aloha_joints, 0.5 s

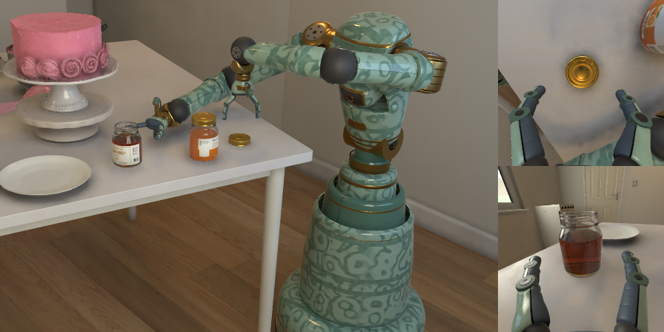R joints 58 47 -52 70 8 8 144, 635 -247 814, 93 37 0, 37 -93 0, 83, tips 0 -50 97, 0 49 97. L joints 111 -10 -95 73 -79 86 53, 390 -150 834, 0 0 -100, 87 -49 0, 76, tips 0 44 97, 0 -43 97. Torso joints 210. Camera 1499 995 1438, -64 -64 -42, -72 69 5
[1.931, -0.167, -1.656, 1.275, -1.371, 1.509, 0.920, 0.92, 0.000, 0.044, 0.097, 0.000, -0.043, 0.097, 1.019, 0.817, -0.903, 1.226, 0.138, 0.141, 2.519, 1.00, 0.000, -0.050, 0.097, 0.000, 0.049, 0.097, 0.210]

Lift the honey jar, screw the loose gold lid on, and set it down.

[1.899, -0.167, -1.682, 1.279, -1.396, 1.479, 0.921, 0.92, 0.000, 0.044, 0.097, 0.000, -0.044, 0.097, 1.095, 0.749, -0.960, 1.106, 0.132, 0.175, 2.528, 1.00, 0.000, -0.049, 0.097, 0.000, 0.049, 0.097, 0.210]
